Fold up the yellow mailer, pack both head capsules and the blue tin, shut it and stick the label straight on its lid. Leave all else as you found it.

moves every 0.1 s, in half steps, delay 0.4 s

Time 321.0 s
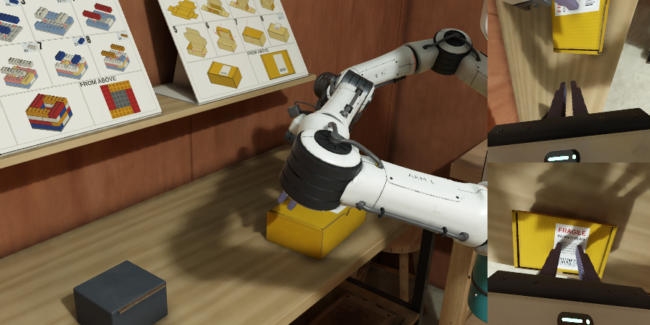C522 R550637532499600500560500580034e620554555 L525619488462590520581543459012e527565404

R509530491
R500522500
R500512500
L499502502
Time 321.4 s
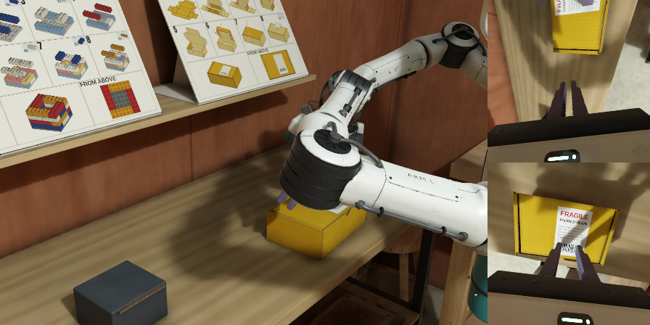C522 R558636526500600500560500580034e624550557 L525619488463591519581542459012e527565404

hold
hold
R503474506499500502516e515484501 L499500502500500500538
R514438516497500505500e542468511
R538424540498500512500
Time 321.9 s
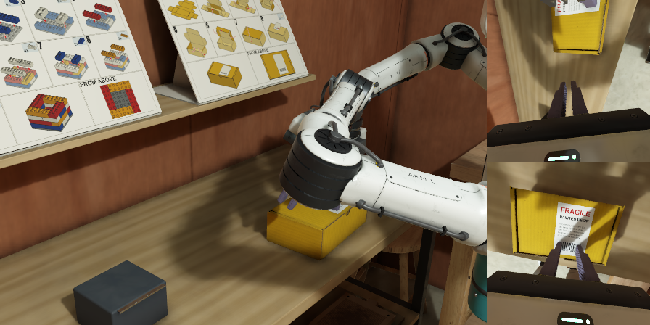C522 R558638525499600500560500580034e624551557 L525619488462591519581542459012e527565404

R564438563498500517500
R575460573501498516500
R577478572505498512500e615502544
R578490566510498507500e604504530
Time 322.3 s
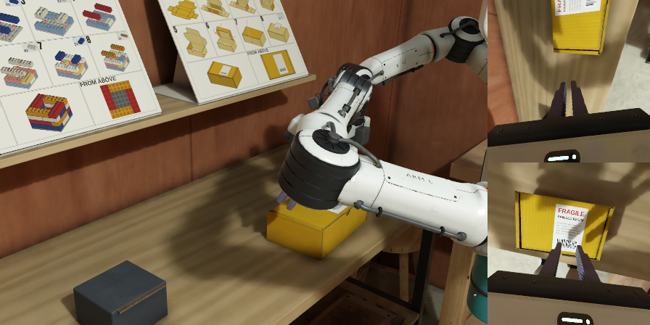C522 R561629528496600499560503580044e628547558 L524619489463591519581542459012e527565404

R580496562513500505500e599510523
R585498563516500504500e599520518
R584498560516498504500e601530515
R571500546512498502500e580542515
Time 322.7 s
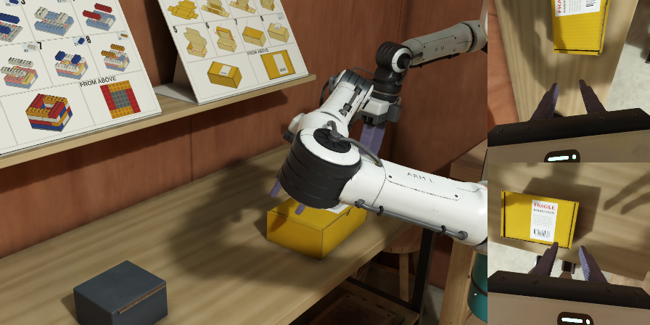C522 R577621544484599501558509581050e654545570 L525619489463591519581542459050e527565404

R551500531509500500500e556542514
R526500518e526526507
R508500506503500499500
hold
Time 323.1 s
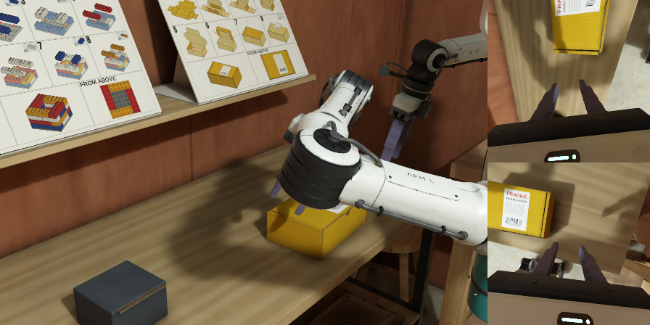C522 R595621557479597511557503582050e677550575 L525619489463591519581542459050e527565404

hold
hold
hold
hold
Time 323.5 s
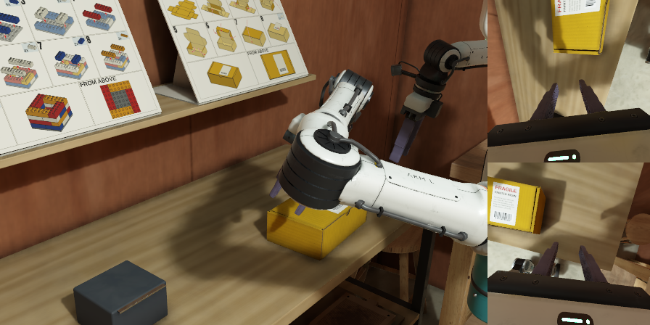C522 R600621560478597514557500582050e685557577 L525619489463591519581542459050e527565404

hold
hold
hold
hold
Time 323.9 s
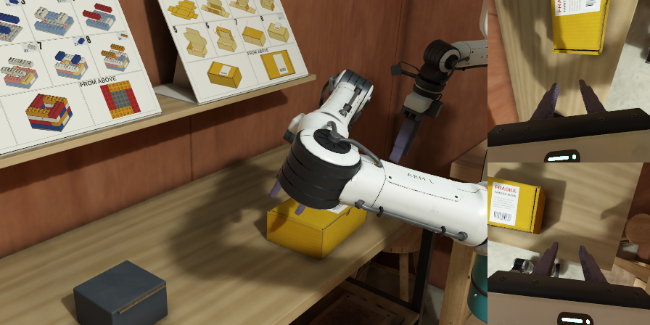C522 R600621560479597515557500582050e685556577 L525619489462591519581542459050e527565404

hold
hold
hold
hold
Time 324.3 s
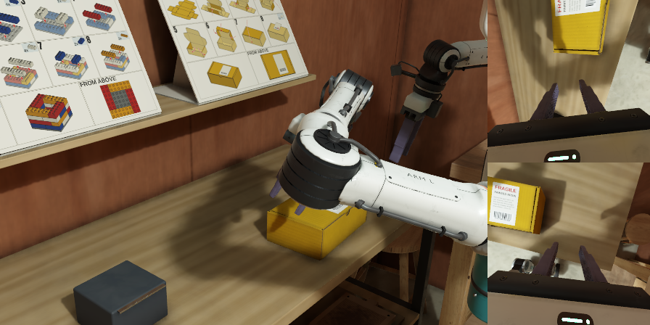C522 R600621560479597515557500582050e685556577 L525619489462591519581542459050e527565404

done
